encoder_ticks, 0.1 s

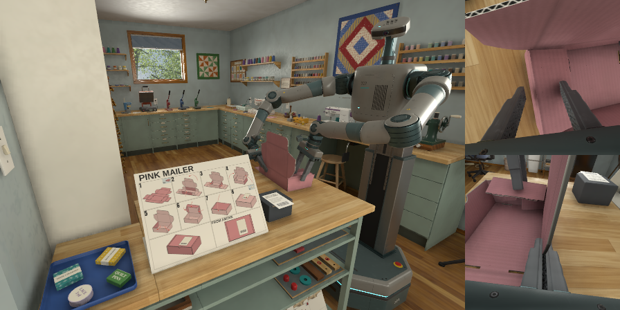R joints 77 43 -133 67 -164 -56 44, 616 -235 49, 6 91 -42, 100 -6 -1, 2. L joints 70 20 -95 106 -123 71 87, 556 -38 75, 19 -23 -95, -8 -97 22, 58. Torso joints 818. Base. Camera 1344 823 544, -41 -86 -30, -90 44 -1
2923,2541,537,2812,181,1416,2548,2,2843,2275,972,3250,651,2854,3036,58,818,0,0,2048

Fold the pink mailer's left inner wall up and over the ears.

2923,2540,540,2819,184,1428,2546,0,2854,2218,930,3203,646,2928,3046,58,817,0,0,2048
